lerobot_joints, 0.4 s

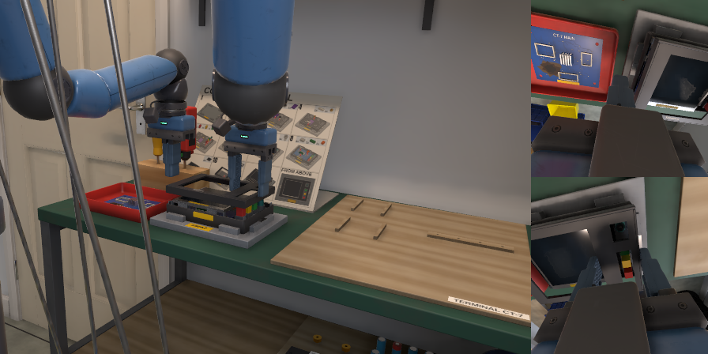R joints -28 23 74 0 -97 28, 516 17 94, 0 0 -100, 0 -100 0, 56. L joints 0 13 90 1 -102 1, 516 211 100, 1 -1 -100, 1 -100 1, 0. Torso joints 823. Base. Camera -306 -431 357, 87 43 -25, 46 -89 4
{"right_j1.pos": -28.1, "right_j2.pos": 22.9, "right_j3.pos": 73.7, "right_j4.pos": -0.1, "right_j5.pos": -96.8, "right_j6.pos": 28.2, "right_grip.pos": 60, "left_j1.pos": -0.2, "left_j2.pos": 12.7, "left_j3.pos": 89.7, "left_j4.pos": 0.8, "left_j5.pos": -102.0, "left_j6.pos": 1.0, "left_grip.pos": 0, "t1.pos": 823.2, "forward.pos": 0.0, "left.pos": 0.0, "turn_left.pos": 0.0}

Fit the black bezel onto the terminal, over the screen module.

{"right_j1.pos": -27.6, "right_j2.pos": 24.4, "right_j3.pos": 70.1, "right_j4.pos": 0.9, "right_j5.pos": -96.4, "right_j6.pos": 27.7, "right_grip.pos": 49, "left_j1.pos": -0.2, "left_j2.pos": 12.8, "left_j3.pos": 89.5, "left_j4.pos": 0.8, "left_j5.pos": -102.0, "left_j6.pos": 1.0, "left_grip.pos": 0, "t1.pos": 823.2, "forward.pos": -0.1, "left.pos": 0.0, "turn_left.pos": 0.0}
